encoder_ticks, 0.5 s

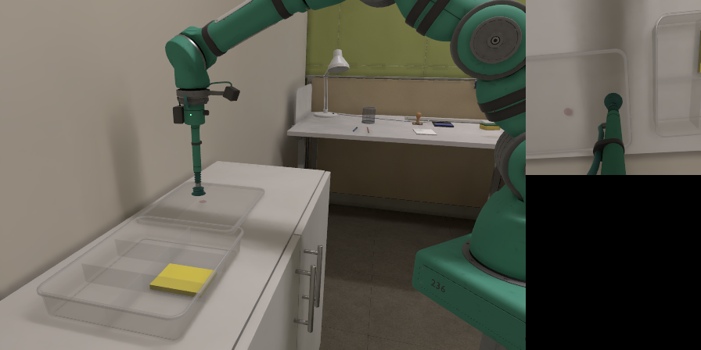R joints 52 30 16 69 -21 76 -35, 454 -494 78, 0 1 -100, 62 78 1, 40. Torso joints 480. Camera 709 301 389, -45 -84 -31, -88 47 0
2635,2388,2234,2834,1807,2918,1654,40,480

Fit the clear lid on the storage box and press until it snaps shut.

2726,2514,2188,2707,1781,2973,1592,40,480
